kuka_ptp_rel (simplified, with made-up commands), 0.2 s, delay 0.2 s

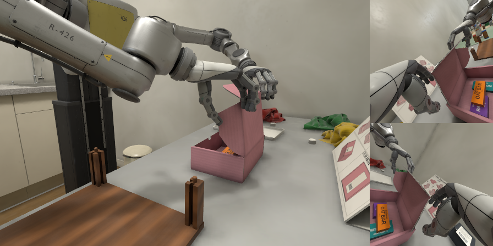R joints 64 68 -89 105 -26 -6 112, 645 -140 946, 26 36 -90, 66 61 43, 57, tips 13 14 134, 25 87 135, 7 87 135, -12 88 132. L joints 66 68 -92 103 -40 -4 128, 642 137 945, 26 -35 -90, -66 61 -43, 58, tips 13 -14 134, 25 -88 135, 6 -88 135, -11 -88 131. Torso joints 721. Base. Camera 798 -604 1037, -50 83 -24, 86 51 1

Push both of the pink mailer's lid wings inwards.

R: PTP_REL {A1 1.71, A2 -1.53, A3 -2.33, A4 1.78, A5 1.04, A6 -3.77, A7 -0.12}
R: GRIP(57.3)
L: PTP_REL {A1 2.46, A2 -1.59, A3 -3.42, A4 1.59, A5 1.42, A6 -3.54, A7 -0.15}
